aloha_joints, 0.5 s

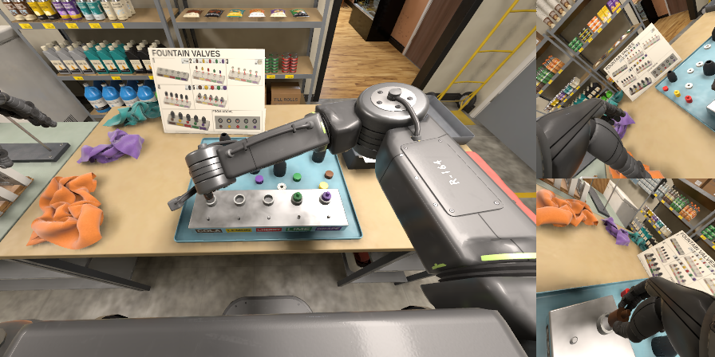R joints 93 2 -101 108 52 -70 81, 405 156 104, 0 0 -100, 83 56 0, 17, tips 12 25 104, 20 55 105, 5 55 105, -9 36 47, -19 36 43. L joints 45 114 -24 123 103 -66 24, 382 402 307, 0 0 -100, -100 0 0, 81, tips 13 10 103, 18 -89 104, 3 -89 105, -11 -90 102, -24 -88 86. Torso joints 664. Base. Head -1 53. Camera 127 1 526, 60 -2 -80, -2 -100 0
[0.789, 1.982, -0.412, 2.153, 1.796, -1.146, 0.420, 1.00, 0.013, 0.010, 0.103, 0.018, -0.089, 0.104, 0.003, -0.089, 0.105, -0.011, -0.090, 0.102, -0.024, -0.088, 0.086, 1.628, 0.043, -1.756, 1.887, 0.916, -1.219, 1.421, 0.21, 0.012, 0.025, 0.104, 0.020, 0.055, 0.105, 0.005, 0.055, 0.105, -0.009, 0.036, 0.047, -0.019, 0.036, 0.043, 0.664, 0.000, 0.000, 0.000, -0.024, 0.924]

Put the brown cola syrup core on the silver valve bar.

[0.793, 1.984, -0.424, 2.158, 1.791, -1.138, 0.421, 1.00, 0.013, 0.010, 0.103, 0.018, -0.089, 0.104, 0.003, -0.089, 0.105, -0.011, -0.090, 0.102, -0.024, -0.088, 0.086, 1.593, 0.030, -1.803, 1.873, 0.861, -1.193, 1.450, 0.00, 0.014, 0.039, 0.100, 0.019, 0.047, 0.103, 0.005, 0.049, 0.103, -0.009, 0.036, 0.047, -0.018, 0.035, 0.043, 0.667, 0.000, 0.000, 0.000, -0.024, 0.924]
